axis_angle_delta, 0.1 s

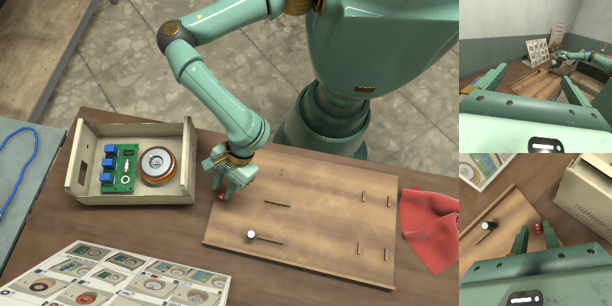R 512 -390 80, 38 -27 -88, -59 -81 -1, 30. L 403 243 404, 49 -86 -13, -87 -48 -6, 110. Camera 755 -316 892, -39 -8 -92, -9 99 -4

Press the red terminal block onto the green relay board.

right position: -0.1 0.0 -2.2; rotation: 0.64 0.77 0.03 0.5
left position: 0.0 0.0 0.0
